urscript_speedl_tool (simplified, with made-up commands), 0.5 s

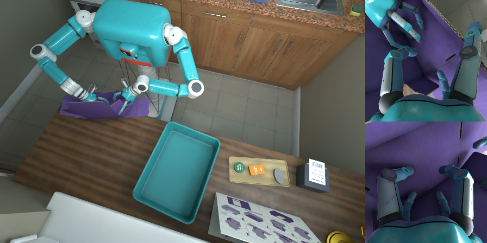R -487 961 524, 47 87 -15, 39 -36 -85, 68, tips 0 -41 122, 41 0 123, 0 41 123, -41 0 123. L -372 922 552, -76 64 -15, -8 13 99, 126, tips 0 89 115, 32 0 123, 0 -93 110, -46 0 125. Base. Camera 991, 1 91 41, 100 -1 0

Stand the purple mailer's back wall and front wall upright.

right: speedl(in_tool([0.000, 0.000, 0.000, 0.00, 0.00, 0.00]), a=5)
right: rq_move(93)
right: set_thumb([0.000, 0.000, 0.000])
right: set_index([0.000, 0.000, 0.000])
right: set_middle([0.000, 0.000, 0.000])
right: set_ring([0.000, 0.000, 0.000])
left: speedl(in_tool([0.001, 0.011, -0.001, 0.00, 0.00, 0.00]), a=5)
left: rq_move(0)
left: set_thumb([0.000, 0.000, 0.000])
left: set_index([0.000, 0.000, 0.000])
left: set_middle([0.000, 0.000, 0.000])
left: set_ring([0.000, 0.000, 0.000])
set_base([0.000, 0.000, 0.000])
